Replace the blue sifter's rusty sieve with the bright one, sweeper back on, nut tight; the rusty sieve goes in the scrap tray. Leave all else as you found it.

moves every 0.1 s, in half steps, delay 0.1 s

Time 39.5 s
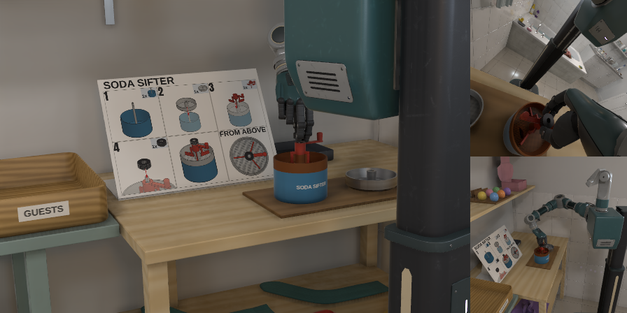C514 R533577625498600500535501406021t514528624i523563625m505564625r490543556l478542551e595504631

R500498498500378498500
R500498498502382498500e437484504
R500498498502404498500
R500498498502432498500t502510498i499495499m500494498
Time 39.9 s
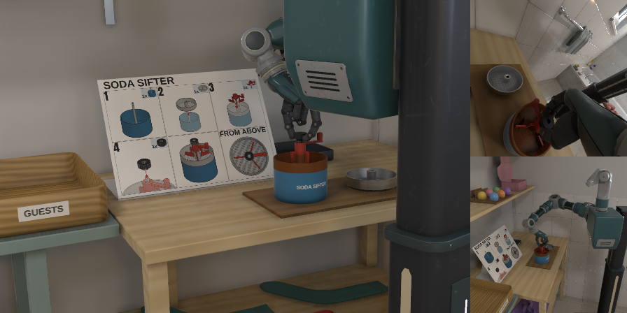C514 R533577625499600500592501460021t514527624i523562625m505564625r490543556l478542551e583501632

R500498498500462498500t500503500i500499500m500498500
Rt499500500i500501500m500501500
R500498498500500500500t500500499i500502500m500502500
R498500498500512500500t500499500i500503500m500503500
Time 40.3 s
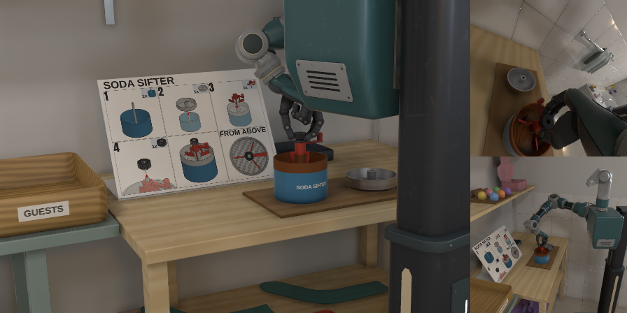C514 R533577625500600500597500476024t513525624i523563625m505565625r490543556l478542551e582501632

R498500498500534500500t500499500i500503500m500503500
R500500496500558500500t501496500i500506500m500506500r500499502l500499501e516504499
R502498496500588500500t501497500i500506500r500498504l500499503
R500498496500610500500m501504500r500497505l500498506e551508497
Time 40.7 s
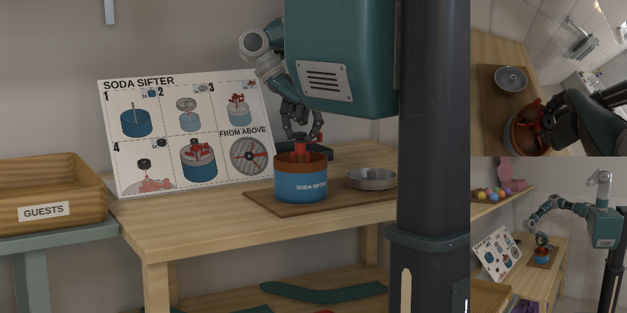C514 R533577625500600500581500441033t514522624i523569625m505571625r490542558l478541552e585502632

R500498496500620500500t501500500r500499506
R500498496500622500500l500499502
R500498496500622500500r500501503l501500502e590512482
R500498496500622502500r500500502
